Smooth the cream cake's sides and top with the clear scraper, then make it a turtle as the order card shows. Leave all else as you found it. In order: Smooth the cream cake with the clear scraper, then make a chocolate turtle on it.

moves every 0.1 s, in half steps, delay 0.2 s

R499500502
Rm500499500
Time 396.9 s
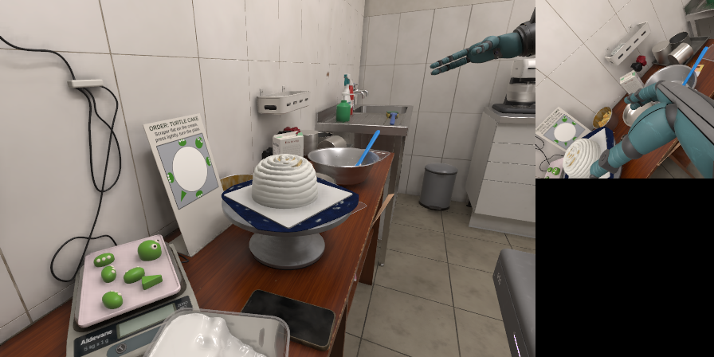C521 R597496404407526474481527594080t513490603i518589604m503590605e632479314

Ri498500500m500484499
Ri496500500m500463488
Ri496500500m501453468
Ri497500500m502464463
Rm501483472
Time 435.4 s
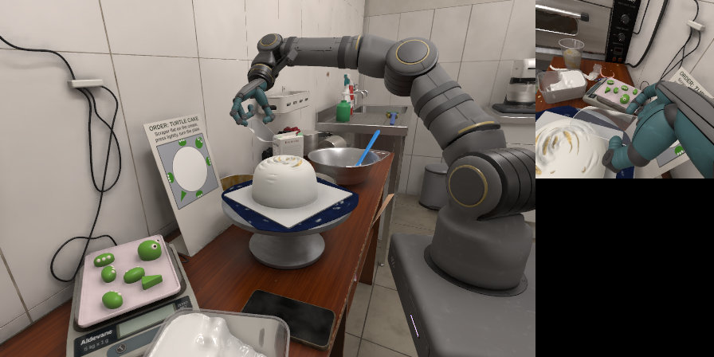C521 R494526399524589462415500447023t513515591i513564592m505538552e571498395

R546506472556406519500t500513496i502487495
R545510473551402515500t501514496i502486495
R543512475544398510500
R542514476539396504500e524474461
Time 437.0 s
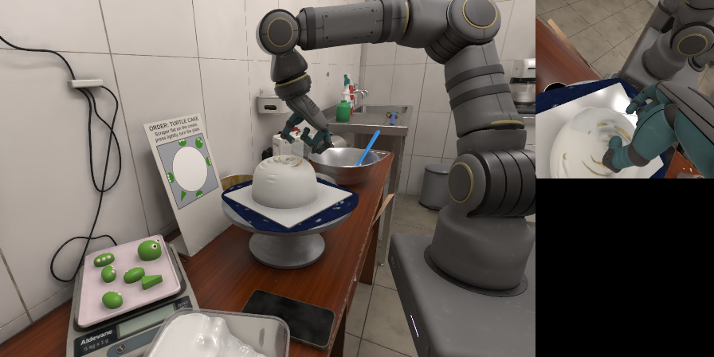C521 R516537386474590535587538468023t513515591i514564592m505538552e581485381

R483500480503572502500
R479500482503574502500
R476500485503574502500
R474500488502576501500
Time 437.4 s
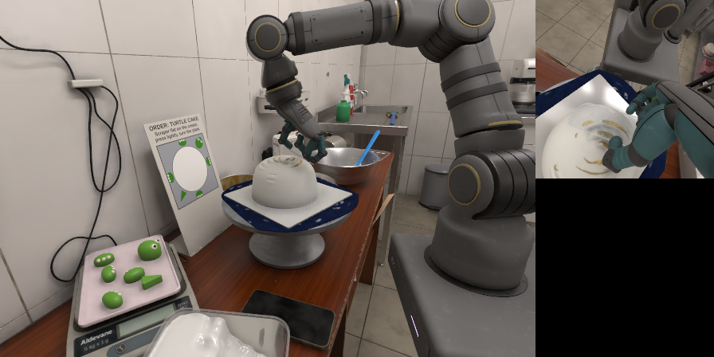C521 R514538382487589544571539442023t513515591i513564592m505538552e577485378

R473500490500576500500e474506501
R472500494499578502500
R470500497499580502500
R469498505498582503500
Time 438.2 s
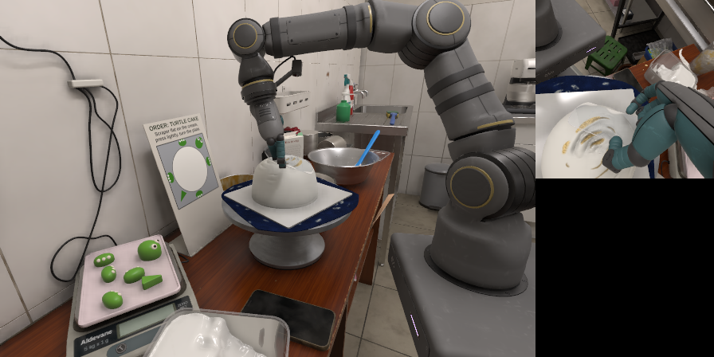C521 R506538379527589537494540408023t513515591i513564592m505538552e569487379

R479498519501582506500e516488482
R483498517505578506500e519482474
R487498511514572508500
R491498498529566511500
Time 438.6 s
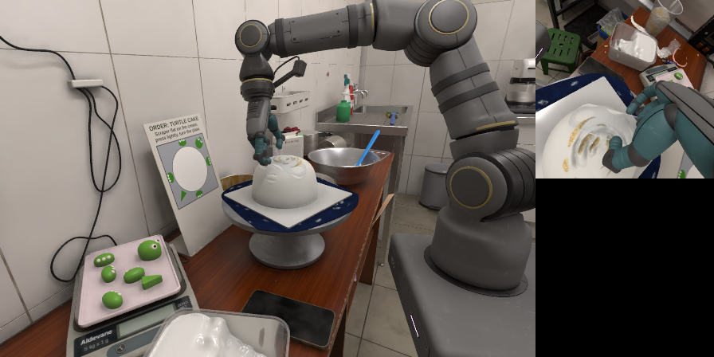C521 R502538382539590519449538423023t513515591i513564592m505538552e571486378

R493500490544562510500
R490502483552556506500
R485506484550552500500
R478506496534550490500
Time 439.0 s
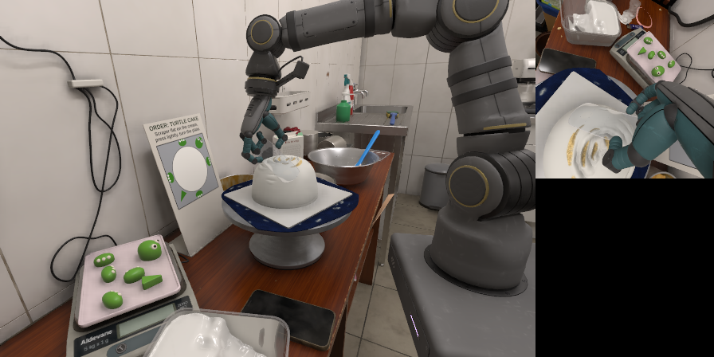C521 R500538382540590516421543457023t513515591i513564592m505538552e576481367

R473508510516550485500
R471508523502550484500t500508499i501492498
R473508530493548485500t500507499i501493498
R487500538480546497500
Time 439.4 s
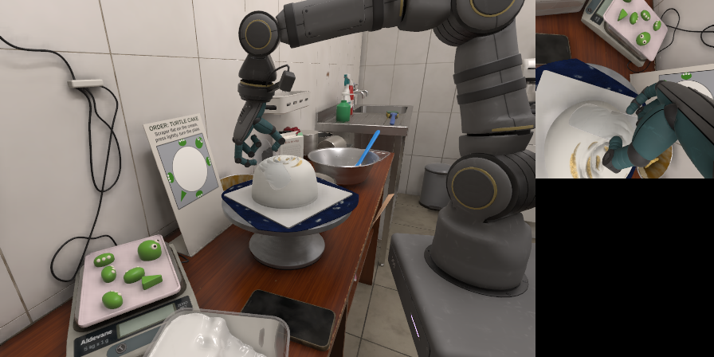C521 R497539381550584522415552494023t513515591i513564592m505538552e573481365

R501494546466544512500
R518490550457544531500
R528492550459546539500
R527494545467554535500
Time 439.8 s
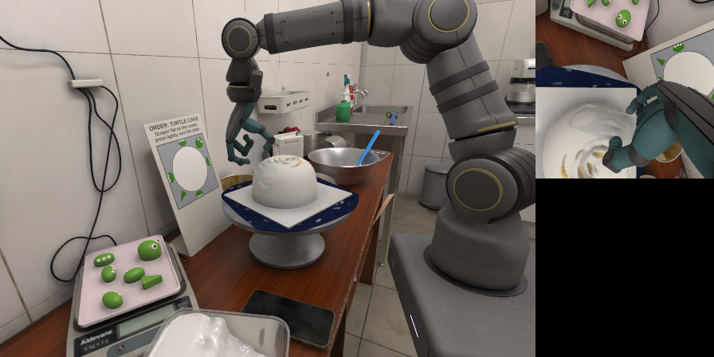C521 R494539386556583498418556512023t513515591i513564592m505538552e568485374

R522498538477560525500
R518502533485566514500
R519502529492570507500
R522502524496574502500
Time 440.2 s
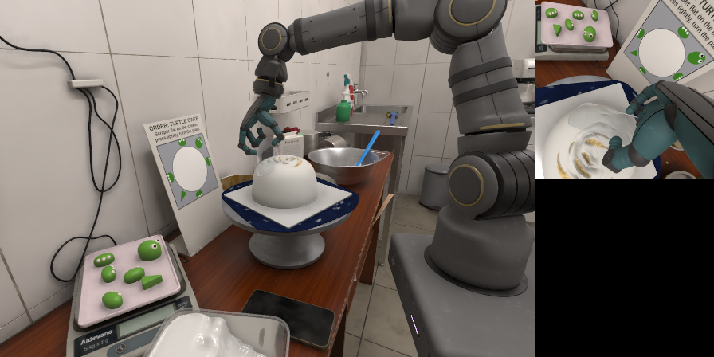C521 R498538393532588466414542528023t513515591i513564592m505538552e578482372

R525500521499576502500
R527500517500578500500
R529500514500580500500
R530500510500580500500e494496416
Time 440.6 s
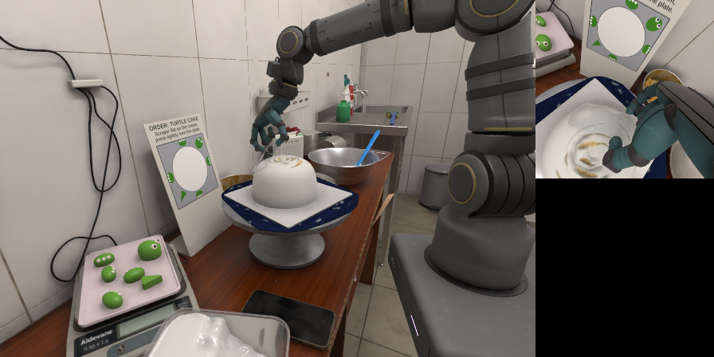C521 R501539397511588453432541561023t513515591i513564592m505538552e581479362

R530500507500578500500
R530500503498576499500
R530500500498576499500
R531502498497574500500
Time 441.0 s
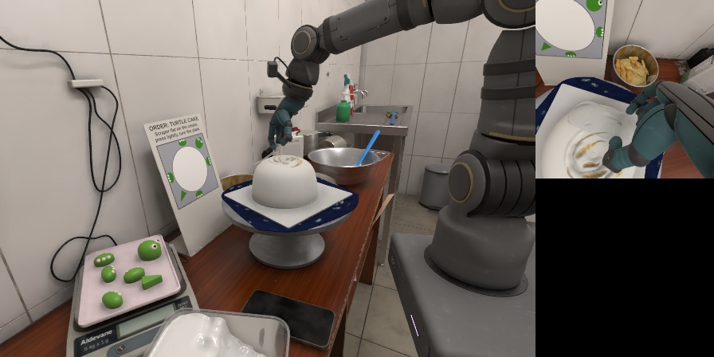C521 R506539398488587453468541585023t513515591i513564592m505538552e580478347

R529502494497572500500e487516436
R530502493496570502500
R527502490495570504500
R527502487495570504500
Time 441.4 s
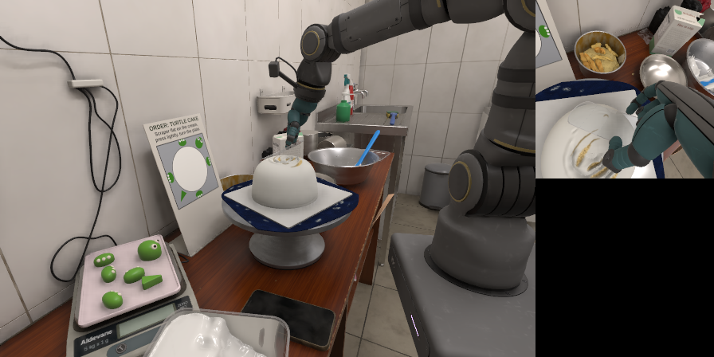C521 R510539398468587462509543590023t513515591i513564592m505538552e578480334

R526504485494568505500
R526504482496564505500e488528446
R522498484496556505500
R517478497498538503500
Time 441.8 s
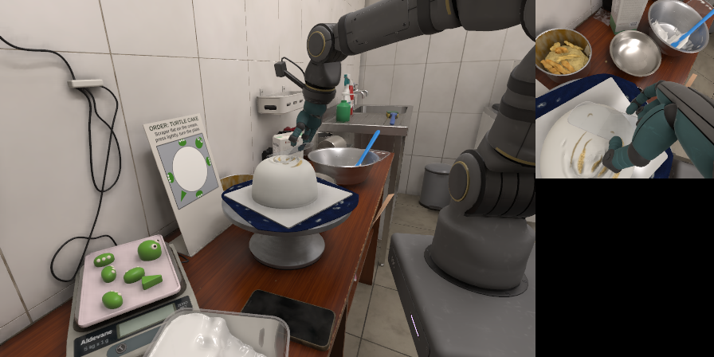C521 R515539397452585476543546577023t513515591i513564592m505538552e575484323

R512460511
R507462515
hold
R499494504500498500500
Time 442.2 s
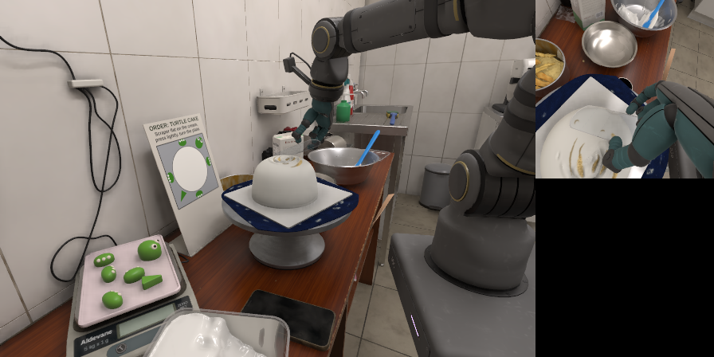C521 R518536396446583489561548563023t513515591i513564592m505538552e573487318

hold
R499500502
R499498502498496499500
R494494508491478498500
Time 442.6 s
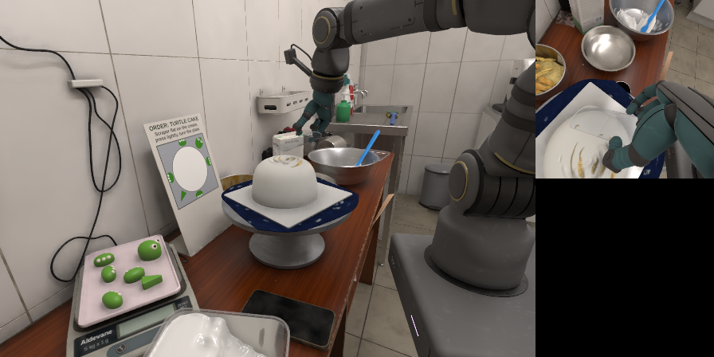C521 R518534397446583489561548563023t513515591i513564592m505538552e573487319

R489488514484454498500
R483488523477426501500
R479490525472408504500
R477496525473398510500t500509497i502492497
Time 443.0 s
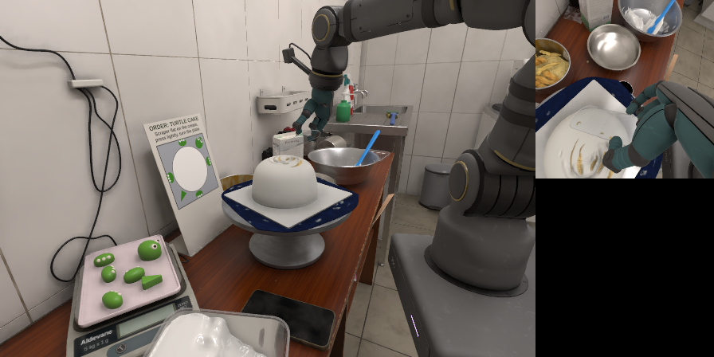C521 R518533397448583479554551568023t513515591i513564592m505538552e574484323

R476500522475396517500t500510497i502490497
R477502521478396526500t500511497i502489496
R478502516481396533500t500513497i501488496
R478504516483398540500t501514496i502486495e532520635
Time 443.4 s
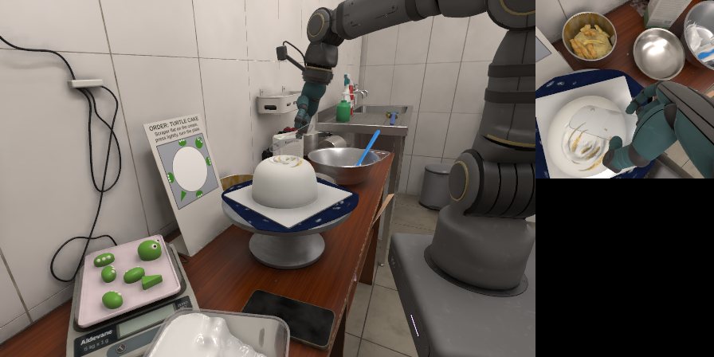C521 R515532400469575441508564577023t513515591i514564592m505538552e579478346

R478506513488400546500t501510498i501490497e530532631
R481508513491404553500t501509497i501491497
R482508511493408560500t500506498i500494498
R483510510495412564500
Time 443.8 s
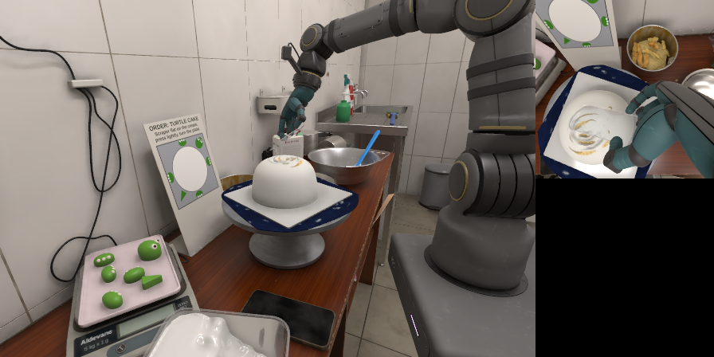C521 R512532402497564423451566556023t512515591i514564592m505538552e585480369

R484512508498416570500
R487514508500420577500t501507498
R491518506501426580500i501493498e514568575
R493524502502442571500
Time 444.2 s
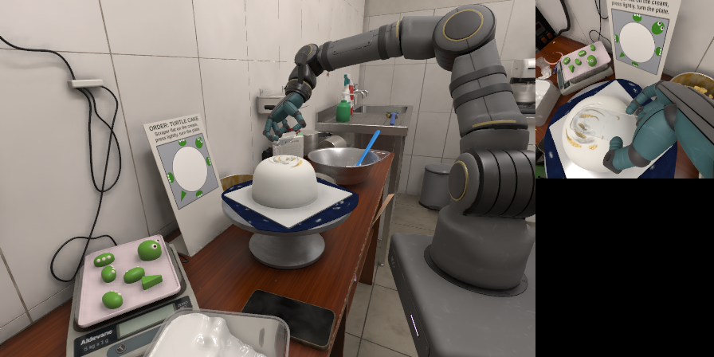C521 R509534403516564425410540515023t512515591i513564592m505538552e588490389

R495528496503458557500t501509498i502491497
R498530493501478533500t501511498i502490497
R500526490t500509498i501491497
R502518487503496502500t500507499i500493498
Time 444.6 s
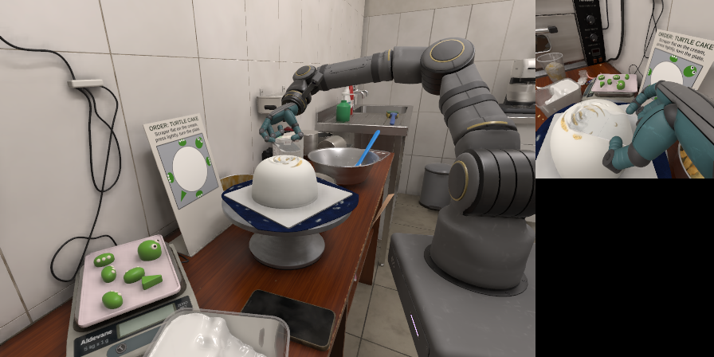C521 R508538404514571431402498478023t513515591i514564592m505538552e591501400

R500508483509494502500
R498500479513492499500
R493494475514490501500
R491492476514492498500
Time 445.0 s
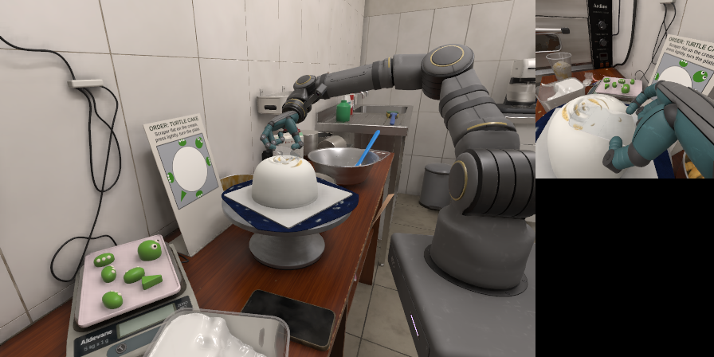C521 R508541402513573433404492473023t513515591i513564592m505538552e592502401

R486494475515492496500
R484496478513496492500
R481496481512498491500
R481496489508504489500
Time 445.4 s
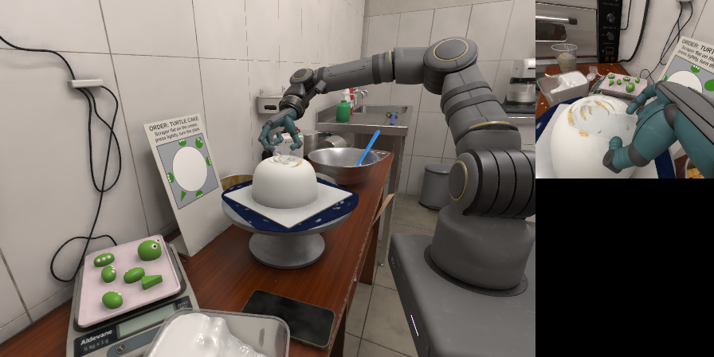C521 R507541398517579441406496467023t513515591i513564592m505538552e591499399

R479498492508506489500
R481500496506510489500
R481500499504510488500
R484502505499514487500
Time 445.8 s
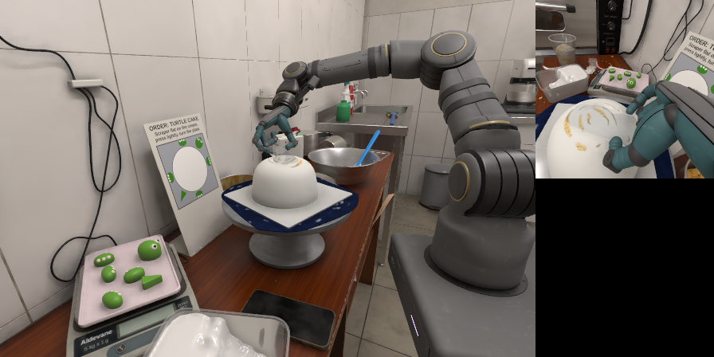C521 R504540396521581445405503468023t513515591i513564592m505538552e588497396

R483502510499516487500
R485504514497518488500
R488506516497518488500
R491506518492516487500
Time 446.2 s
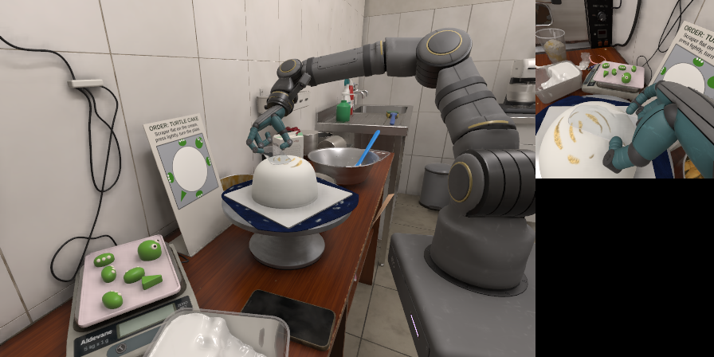C521 R501540396523580445404511475023t513515591i513564592m505538552e585496396

R495508521491516488500
R498508523489514492500
R499510524488512493500
R502512524484512495500
